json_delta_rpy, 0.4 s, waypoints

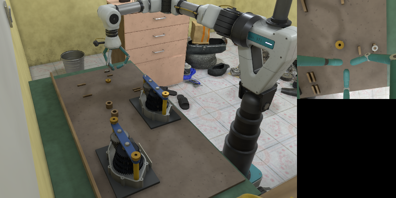R 456 -540 906, 0 1 -100, -69 -72 0, 21, tips 0 -17 167, 14 9 168, -15 8 167. Base. Camera 912 560 1563, -42 -70 -57, -86 51 1

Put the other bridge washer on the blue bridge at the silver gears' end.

{"arm": {"position": {"x": 7.4, "y": -98.0, "z": -43.0}, "rotation": {"roll": -0.4, "pitch": -0.2, "yaw": 9.7}, "thumb": {"thumb_x": 0.0, "thumb_y": 0.2, "thumb_z": 0.1}, "index": {"index_x": -0.2, "index_y": 0.4, "index_z": -0.4}, "middle": {"middle_x": -0.2, "middle_y": -0.4, "middle_z": -0.4}}}
